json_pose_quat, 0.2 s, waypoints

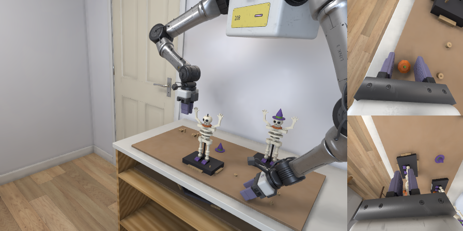R 215 -197 1048, 1 -1 -100, -87 -50 0, 16. L 99 160 838, 48 -52 -71, -73 -68 0, 47. Base. Camera 623 754 1366, -32 -89 -32, -94 32 5
{"right": {"position": [0.215, -0.197, 1.048], "rotation": [0.001, 0.865, -0.502, 0.004], "gripper": 0.016}, "left": {"position": [0.099, 0.160, 0.838], "rotation": [0.154, 0.847, -0.370, 0.350], "gripper": 0.047}, "base": [0.000, 0.000, 0.000]}

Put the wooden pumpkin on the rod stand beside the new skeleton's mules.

{"right": {"position": [0.215, -0.211, 1.052], "rotation": [0.002, 0.870, -0.492, 0.004]}, "left": {"position": [0.099, 0.161, 0.838], "rotation": [0.158, 0.843, -0.375, 0.351], "gripper": 0.007}}
